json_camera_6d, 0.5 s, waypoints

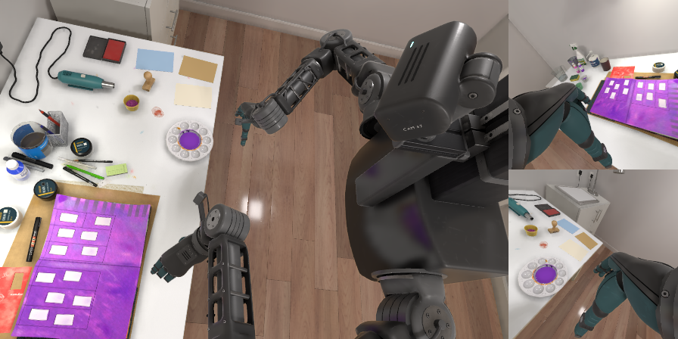R -43 -137 1118, -30 49 82, -13 -87 48, 96, tips 15 -12 123, 21 106 124, 4 106 125, -13 107 122. L -198 214 841, -29 27 92, 73 -56 40, 79, tips 15 12 123, 17 -106 124, 4 -59 107, -12 -60 112. Base. Camera 1173, 21 -40 -89
{"right": {"position": [-0.043, -0.137, 1.118], "rotation": [-0.944, -0.035, -0.328, -0.134, -0.869, 0.476], "gripper": 0.096, "thumb": [0.015, -0.012, 0.123], "index": [0.021, 0.106, 0.124], "middle": [0.004, 0.106, 0.125], "ring": [-0.013, 0.107, 0.122]}, "left": {"position": [-0.198, 0.214, 0.841], "rotation": [-0.622, -0.783, 0.035, 0.727, -0.560, 0.396], "gripper": 0.079, "thumb": [0.015, 0.012, 0.123], "index": [0.017, -0.106, 0.124], "middle": [0.004, -0.059, 0.107], "ring": [-0.012, -0.060, 0.112]}, "base": [0.000, 0.000, 0.000]}

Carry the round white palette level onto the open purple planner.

{"right": {"position": [-0.043, -0.137, 1.118], "rotation": [-0.944, -0.035, -0.329, -0.133, -0.869, 0.476], "gripper": 0.096, "thumb": [0.015, -0.012, 0.123], "index": [0.021, 0.106, 0.124], "middle": [0.004, 0.106, 0.125], "ring": [-0.013, 0.107, 0.122]}, "left": {"position": [-0.198, 0.214, 0.841], "rotation": [-0.622, -0.782, 0.035, 0.728, -0.560, 0.396], "gripper": 0.071, "thumb": [0.015, 0.012, 0.123], "index": [0.016, -0.106, 0.124], "middle": [0.006, -0.043, 0.074], "ring": [-0.010, -0.040, 0.066]}, "base": [0.000, 0.000, 0.000]}
